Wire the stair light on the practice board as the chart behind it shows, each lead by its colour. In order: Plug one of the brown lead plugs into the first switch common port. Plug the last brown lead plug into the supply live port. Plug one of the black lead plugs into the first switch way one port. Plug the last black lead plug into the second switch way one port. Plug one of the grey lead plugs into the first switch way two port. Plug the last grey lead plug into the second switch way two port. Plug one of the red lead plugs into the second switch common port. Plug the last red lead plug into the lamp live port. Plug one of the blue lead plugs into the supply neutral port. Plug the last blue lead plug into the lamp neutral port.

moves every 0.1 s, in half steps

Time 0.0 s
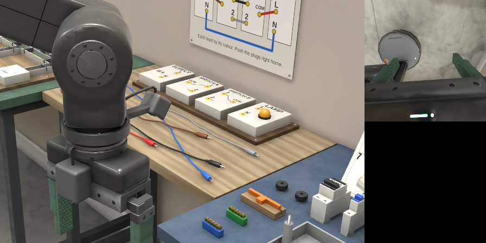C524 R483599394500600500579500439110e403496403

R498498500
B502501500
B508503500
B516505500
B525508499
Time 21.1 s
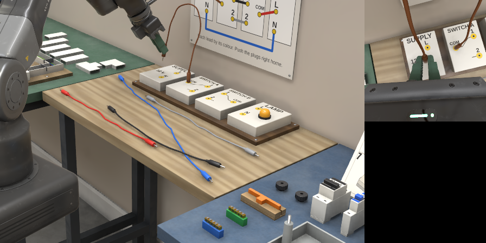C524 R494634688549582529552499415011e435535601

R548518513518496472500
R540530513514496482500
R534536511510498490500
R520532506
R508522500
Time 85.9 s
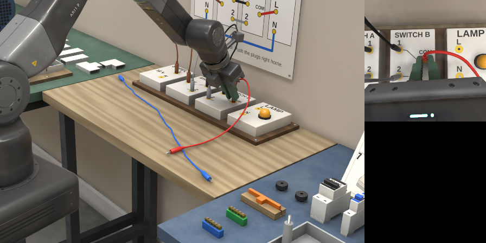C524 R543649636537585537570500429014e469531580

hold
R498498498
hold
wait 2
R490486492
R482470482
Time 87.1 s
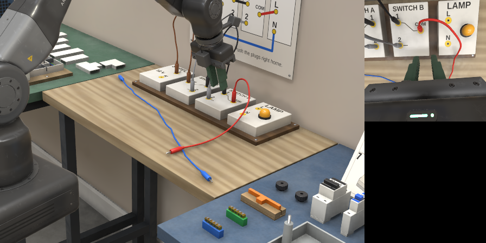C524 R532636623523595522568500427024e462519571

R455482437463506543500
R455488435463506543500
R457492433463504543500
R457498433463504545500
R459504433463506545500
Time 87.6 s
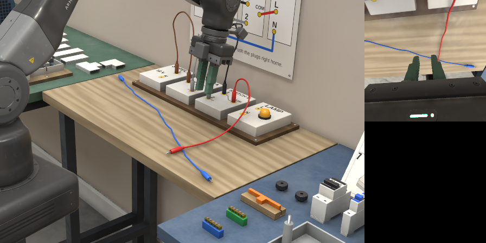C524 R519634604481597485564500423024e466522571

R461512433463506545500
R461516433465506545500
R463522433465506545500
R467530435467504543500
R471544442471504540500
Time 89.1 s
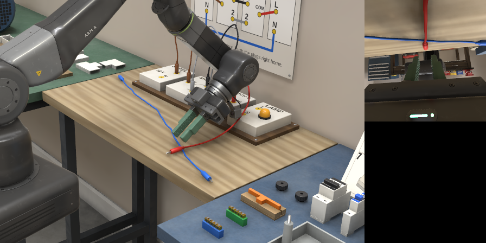C524 R505654580436561453559500419024e486549580

R488532494
R490526494
R494518496
R496508498
R496500502
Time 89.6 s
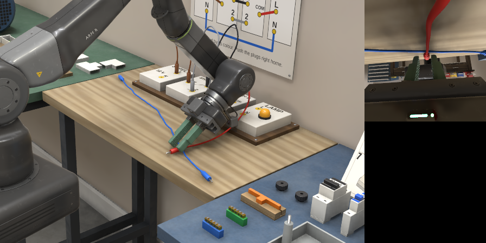C524 R503660579437562453559500419024e487552581

hold
R496498502
R496506500
R498510500
R500508500
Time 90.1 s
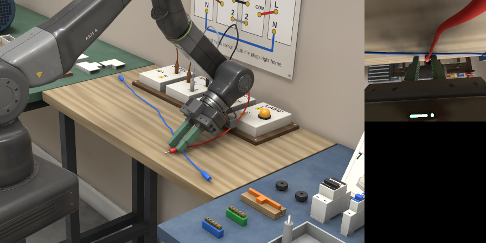C524 R503661580437562453559500419023e487553582

hold
hold
R498500500500500500477
hold
hold
hold
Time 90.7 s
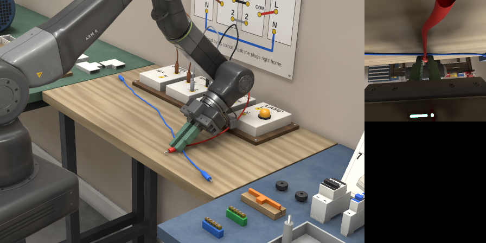C524 R503661580436561453559500419011e487553582

hold
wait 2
R500480500500500498500
R504458504504500494500
R522436518512500484500
R541428533520498472500
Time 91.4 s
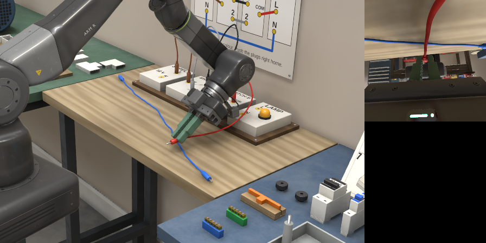C524 R505653582440567456559500419011e484546580

R553434545527498464500
R559446549529498460500
R563456549531498457500
R563464551531496457500
R561470551531496457500
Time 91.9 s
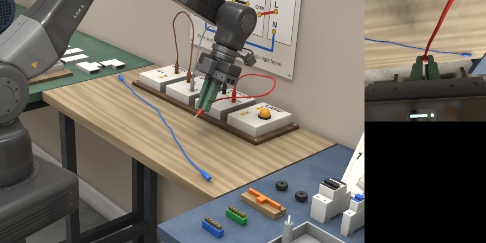C524 R521640595471593477561500421011e475529572

R561474551533498459500
R563478549533498459500
R563482549533498457500
R561486549533498457500
R559492549533498457500
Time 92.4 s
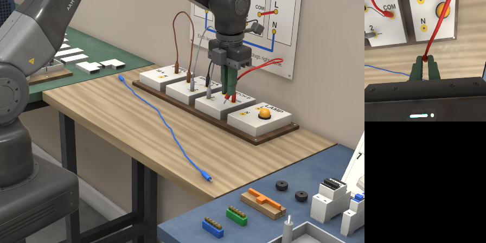C524 R538634609508599507563500422011e469521568

R561498547533498457500
R561502547533498459500
R561510547531498461500
R559520547527498466500
R547530537520498476500
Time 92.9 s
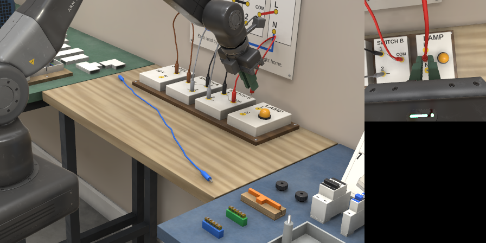C524 R555636623541585534564500424011e471524569

R528536522
R512532508504500496500
R504522502
hold
hold
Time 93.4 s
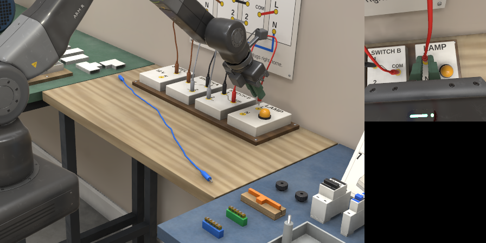C524 R559643626545581538565500424011e475529573

hold
hold
R498504500
R498510500
R498514500
R498514498
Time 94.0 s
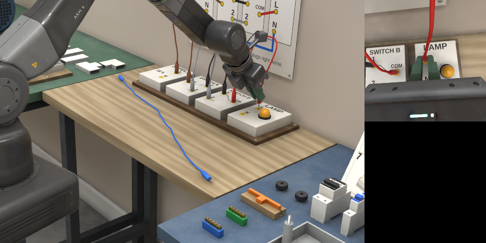C524 R559644626545581538565500424011e476531573

R498512498
R498508500
R498506500
hold
hold
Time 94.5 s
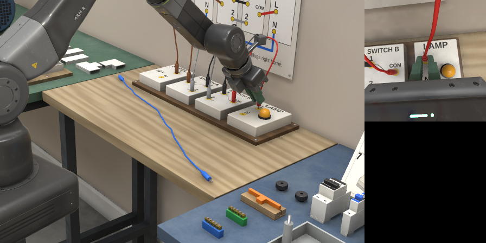C524 R559646626545581538565500424011e476532574

R498514500
R498522500
R498528500
R498536500
R498536500
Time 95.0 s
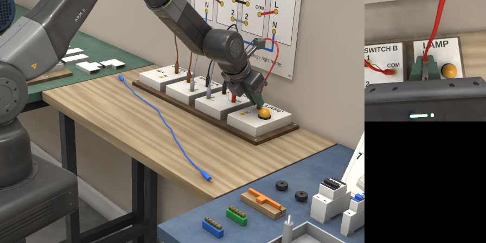C524 R559649626546579539565500424011e477533575

hold
R498518500
R498508500
R498500500
R498496500
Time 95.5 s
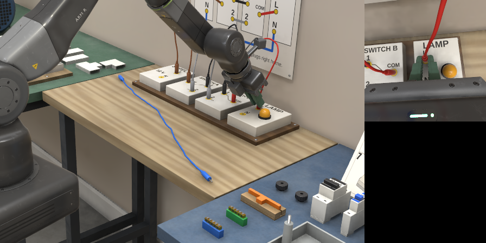C524 R559649626545580538565500424011e477533575

hold
hold
R498496500500500500513
hold
hold
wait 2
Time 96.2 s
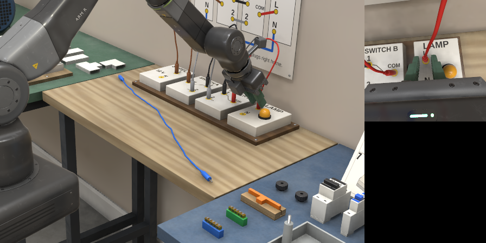C524 R559648626545581538565500424023e477533575

hold
hold
R498498498
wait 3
R488486492
R476470486
R456450483498502502500
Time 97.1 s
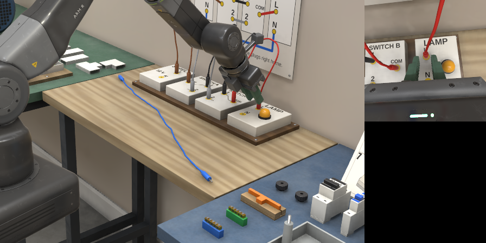C524 R557645624545581538565500424024e475530573

R440440485496506504500
R428442495492516508500
R424450507490526514500
R420456521488536522500
R416462529486542526500
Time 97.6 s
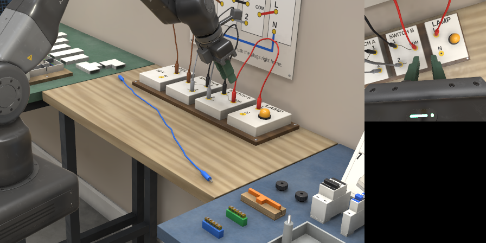C524 R536630625540589521546500411024e460517571

R415468537486544530500
R415474543489544532500
R415480549493544532500
R417484553495546532500
R419488557499546534500
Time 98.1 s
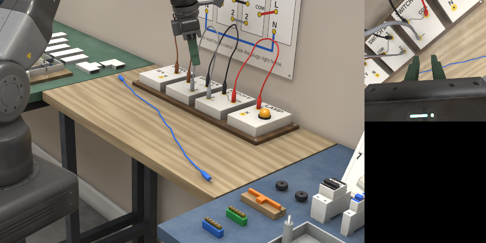C524 R514624638518598501505500400024e451518578

R421494559501544534500
R423498561505544534500
R425500563507544534500
R427504565509544534500
R429508567513544532500
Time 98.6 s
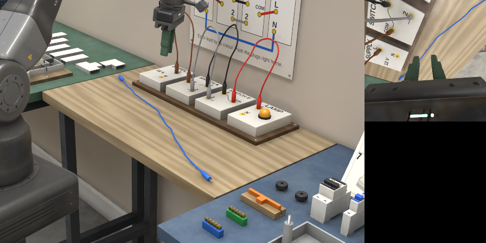C524 R493625655488599504465499406024e449524586

R431510569514546530500
R431514569516546530500
R435520571520544528500
R439522571522544526500
R441528571524546524500
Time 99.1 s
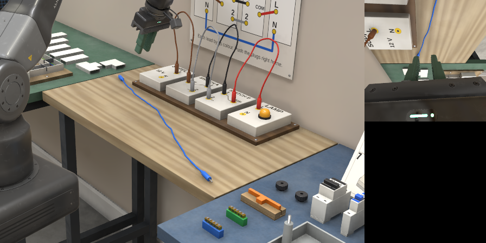C524 R477629672471592525433499426024e448528591

R443534571526546522500
R447540571528546520500
R451546571530544516500
R459560569526536512500
R467568563518526508500
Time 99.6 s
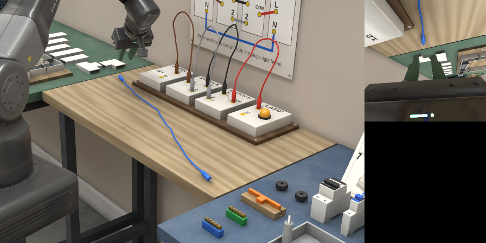C524 R462643693473577558409499459024e444533597

R483558544510516504500
R492540524
R500520508
hold
hold
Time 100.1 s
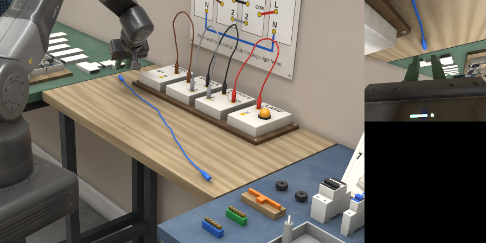C524 R460651698475575562407500463024e443540603

hold
R500498498
hold
R498508502
R498528508
R496540514502498500500
R494542514
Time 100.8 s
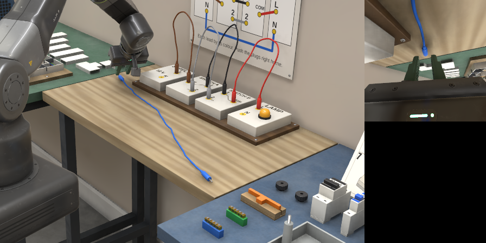C524 R460657701475574562407500462024e444544605

R496532510
R496522504
R498512502
hold
hold
R500502500500500500477
